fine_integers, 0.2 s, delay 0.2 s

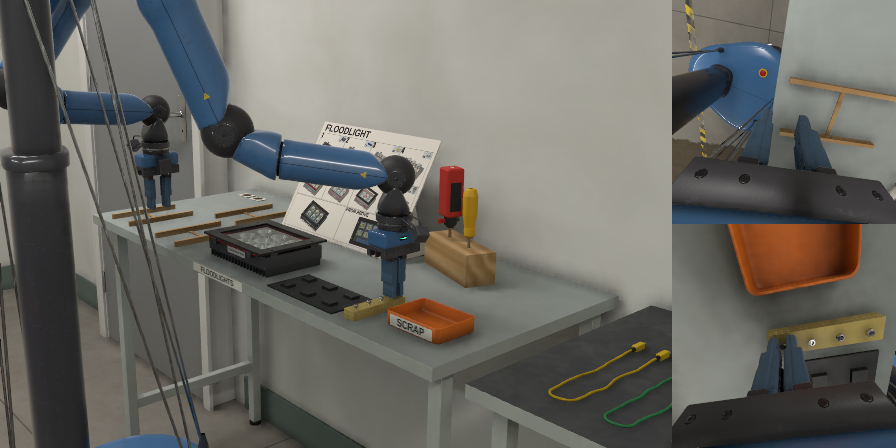R 478 -400 34, 0 -1 -100, -96 -27 0, 8. L 170 230 98, 0 1 -100, 97 25 0, 28. Base. Camera -240 -1707 557, 40 88 -26, 91 -41 0
47794,-40006,3363,24973,-18998,76,840,16979,22956,9830,-19179,-24851,-71,2844,0,0,0

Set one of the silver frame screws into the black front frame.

47796,-40006,3564,24971,-19007,89,0,16964,22960,9832,-19181,-24852,-70,2844,12,11,0
